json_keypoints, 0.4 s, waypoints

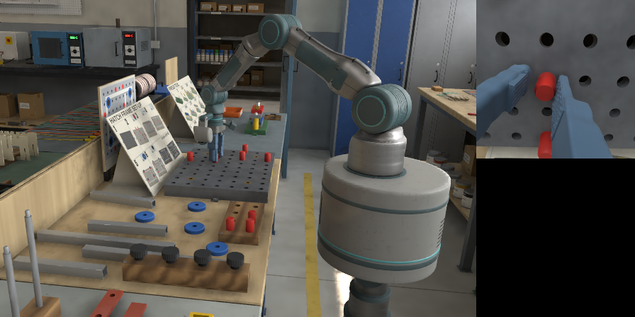R 659 -208 60, 0 0 -100, -4 100 0, 31. Base. Camera -126 1266 598, 40 -86 -31, -90 -43 2
{"arm": {"points": [658.9, -208.0, 180.0, 659.9, -233.7, 60.0, 657.8, -182.4, 60.0]}, "base": [0.0, 0.0, 0.000]}

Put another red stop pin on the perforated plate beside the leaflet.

{"arm": {"points": [653.7, -199.8, 212.4, 654.8, -225.7, 92.4, 652.7, -174.4, 92.3]}}
